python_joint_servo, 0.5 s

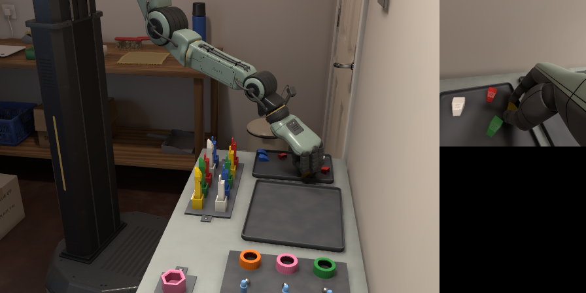R joints 17 23 54 2 -37 19, 716 -151 24, 13 21 -97, 85 -53 0, 5, tips 19 39 149, 21 74 150, 8 52 87, -13 48 77. Torso joints 784. Base. Camera 864 -1290 617, -30 85 -42, 94 34 1
arm.servo_j([0.292, 0.398, 0.934, 0.044, -0.651, 0.327])
arm.gripper.move(0.005)
arm.move_thumb(0.019, 0.039, 0.149)
arm.move_index(0.021, 0.074, 0.150)
arm.move_middle(0.008, 0.052, 0.087)
arm.move_ring(-0.013, 0.048, 0.077)
torso.move(0.784)
base.move(0.000, 0.000, 0.000)

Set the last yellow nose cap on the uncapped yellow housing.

arm.servo_j([0.199, 0.322, 1.238, -0.351, -1.013, 0.656])
arm.gripper.move(0.000)
arm.move_thumb(0.020, 0.046, 0.147)
arm.move_index(0.022, 0.067, 0.148)
arm.move_middle(0.008, 0.052, 0.080)
arm.move_ring(-0.013, 0.049, 0.071)
